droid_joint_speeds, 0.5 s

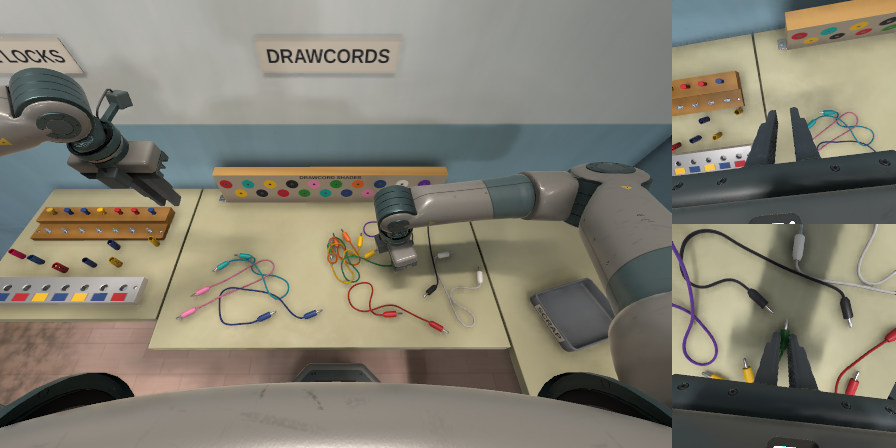R joints 66 33 -97 124 -120 97 -9, 438 -160 16, 5 -21 -98, -98 -22 0, 12. L joints 88 71 -89 129 -101 83 -121, 501 367 206, 20 0 -98, 0 -100 0, 20. Torso joints 802. Base. Head 0 56. Camera 126 1 668, 56 0 -83, 0 -100 0

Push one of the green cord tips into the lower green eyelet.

[0.32, -0.11, 0.17, 0.16, 0.41, 0.18, -0.04, 1.00, 0.00, 0.00, 0.00, 0.00, 0.00, 0.00, 0.00, 0.84, -0.001, 0.000, 0.000, 0.000, 0.00, 0.00]
